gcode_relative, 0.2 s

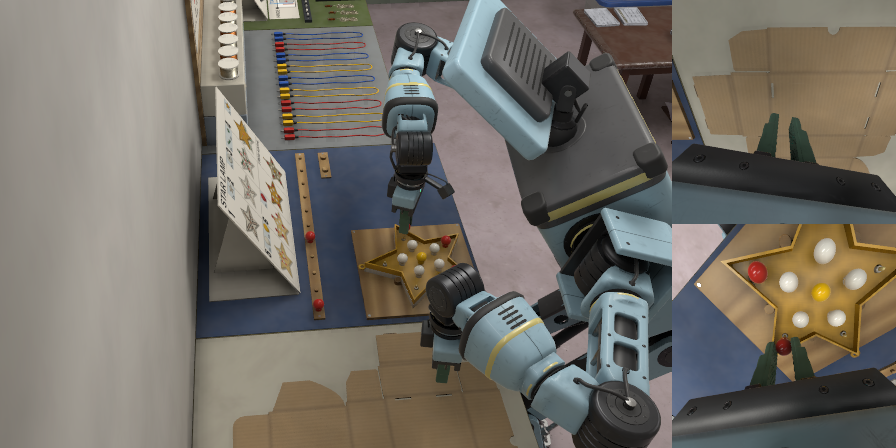R 392 -97 69, 0 0 -100, 32 95 1, 21. L 361 338 112, -1 0 -100, 13 99 0, 16. Base. Camera 569 1186 1222, -1 -74 -67, -100 0 1

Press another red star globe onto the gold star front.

T1 G91 G1 X0.4 Y0.2 Z-1.2 A0.0 B0.0 C0.0 S9.7
